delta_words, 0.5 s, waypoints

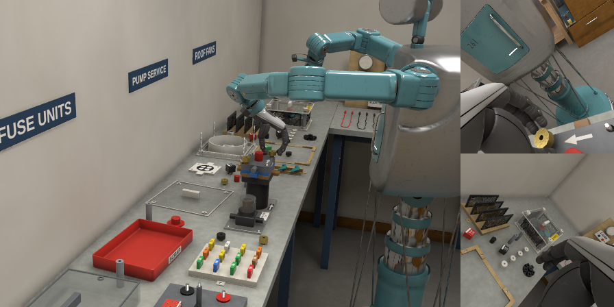R 316 429 2086, 0 100 0, 1 0 100, 96, tips 15 -12 123, 24 105 124, 6 106 125. L 151 518 1589, 1 100 1, -99 1 -17, 30, tips 15 -24 124, 24 -69 126, 6 -70 125. Base. Camera 699, 1 32 95, 100 -4 0

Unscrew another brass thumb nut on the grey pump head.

R up 1 tipaway 0i500500500m500500500 L left 1 down 2 away 1 cw 44 close 11t500495500i500506500m500505500 B500500500
